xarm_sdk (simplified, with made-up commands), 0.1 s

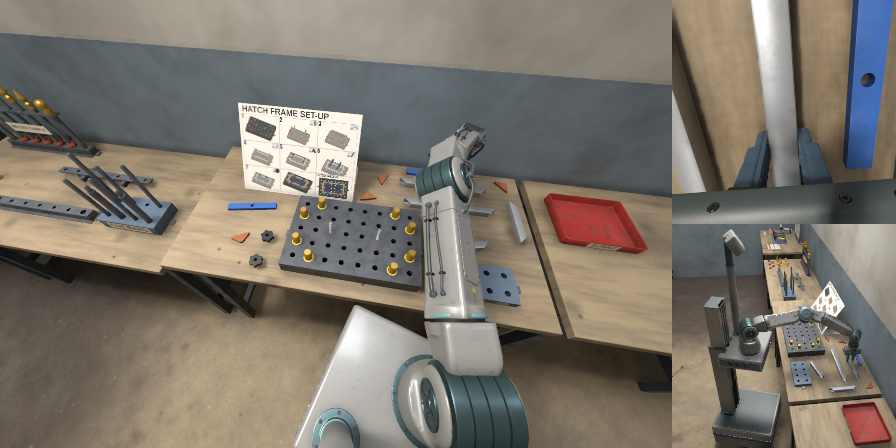R 748 103 21, 0 0 -100, 96 27 0, 25. Base. Head 26 56. Camera -10 181 725, 50 25 -83, 44 -90 0
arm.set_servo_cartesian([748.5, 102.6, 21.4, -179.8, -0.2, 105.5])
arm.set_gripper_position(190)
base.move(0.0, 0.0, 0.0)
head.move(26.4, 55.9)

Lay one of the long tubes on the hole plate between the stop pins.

arm.set_servo_cartesian([711.1, 133.1, 49.3, -180.0, -0.1, 105.6])
arm.set_gripper_position(6)
